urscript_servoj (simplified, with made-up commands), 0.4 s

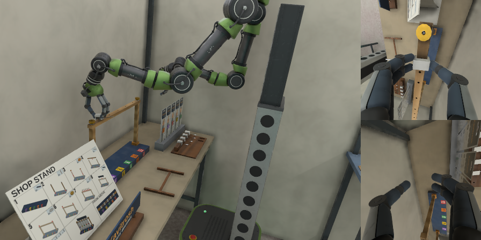R joints -16 -1 105 -26 -51 -157, 578 -144 330, 31 -12 -94, -95 3 -31, 43, tips 0 -30 145, 12 30 146, -12 29 147. L joints 25 28 76 10 -80 158, 593 458 341, -24 -1 -97, 97 5 -24, 28, tips 0 24 146, 12 -21 147, -12 -22 146. Torso joints 823. Base. Camera -125 1424 794, 30 -88 -36, -93 -36 10
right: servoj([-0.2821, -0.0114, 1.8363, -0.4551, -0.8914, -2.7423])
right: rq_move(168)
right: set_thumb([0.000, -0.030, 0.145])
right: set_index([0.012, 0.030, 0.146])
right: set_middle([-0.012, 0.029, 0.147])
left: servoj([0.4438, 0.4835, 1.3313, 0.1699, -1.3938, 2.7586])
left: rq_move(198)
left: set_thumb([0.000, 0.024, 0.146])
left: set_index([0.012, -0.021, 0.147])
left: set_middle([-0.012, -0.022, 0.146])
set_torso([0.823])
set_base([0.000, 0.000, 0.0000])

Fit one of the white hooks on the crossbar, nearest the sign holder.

right: servoj([-0.2822, -0.0125, 1.8379, -0.4551, -0.8916, -2.7423])
left: servoj([0.4766, 0.3708, 1.4778, 0.2468, -1.2910, 2.7196])
left: rq_move(228)
left: set_thumb([0.000, 0.015, 0.143])
left: set_index([0.012, -0.014, 0.145])
left: set_middle([-0.012, -0.016, 0.145])
set_base([0.000, 0.000, -0.0002])
